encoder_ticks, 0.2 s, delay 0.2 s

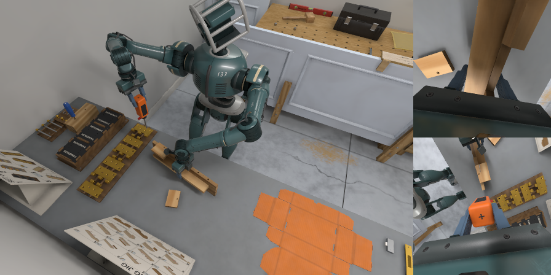R joints 122 49 -92 99 -61 99 158, 425 -196 379, 4 16 -99, 97 -23 0, 42. L joints 96 15 -118 83 -82 64 145, 496 52 61, 3 0 -100, -99 17 -3, 58. Torso joints 414. Base. Camera 929 385 1067, -54 -26 -80, -46 89 2
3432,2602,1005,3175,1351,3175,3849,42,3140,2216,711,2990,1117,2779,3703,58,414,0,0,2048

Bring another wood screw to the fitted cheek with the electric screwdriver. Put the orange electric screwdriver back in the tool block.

3440,2747,987,3176,1290,3232,3857,32,3138,2214,706,2992,1110,2775,3710,18,414,0,0,2048
